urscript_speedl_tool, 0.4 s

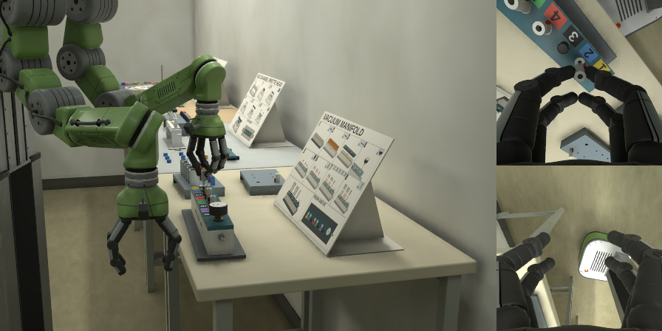R -191 450 1102, 0 100 0, -98 0 -20, 68, tips 18 -42 146, 18 42 146, -18 42 146, -18 -42 147. L -105 400 1612, 0 100 0, -83 0 55, 9, tips 19 13 147, 18 -12 147, -18 -9 144, -18 7 144. Base. Camera 1384, 0 23 97, 100 0 0

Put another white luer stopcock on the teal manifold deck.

speedl(in_tool([0.000, 0.000, 0.000, 0.00, 0.00, 0.00]), a=5) # right
rq_move(117) # right
set_thumb([0.000, 0.000, 0.000]) # right
set_index([0.000, 0.000, 0.000]) # right
set_middle([0.000, 0.000, 0.000]) # right
set_ring([0.000, 0.000, 0.000]) # right
speedl(in_tool([-0.001, 0.000, 0.029, 0.00, 0.00, -0.02]), a=5) # left
rq_move(255) # left
set_thumb([0.000, 0.000, 0.000]) # left
set_index([0.000, 0.000, 0.000]) # left
set_middle([0.000, 0.000, 0.000]) # left
set_ring([0.000, 0.000, 0.000]) # left
set_base([0.000, 0.000, 0.000])
